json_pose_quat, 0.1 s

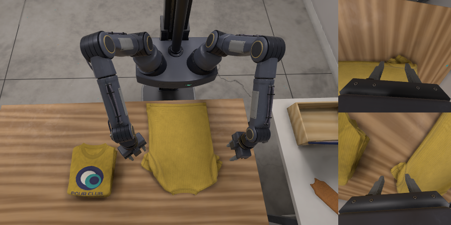R 563 -224 913, 17 16 -97, -57 82 4, 59. L 582 217 912, 13 -17 -98, 99 -1 13, 58. Base. Camera 750 -150 1892, -36 8 -93, 7 100 6
{"right": {"position": [0.563, -0.224, 0.913], "rotation": [0.107, -0.294, 0.948, 0.053], "gripper": 0.059}, "left": {"position": [0.582, 0.217, 0.912], "rotation": [0.106, 0.710, 0.696, -0.014], "gripper": 0.058}, "base": [0.000, 0.000, 0.000]}

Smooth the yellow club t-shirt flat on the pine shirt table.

{"right": {"position": [0.583, -0.226, 0.906], "rotation": [0.113, -0.474, 0.873, 0.020]}, "left": {"position": [0.603, 0.219, 0.905], "rotation": [0.103, 0.708, 0.698, -0.006]}, "base": [0.000, 0.000, -0.001]}
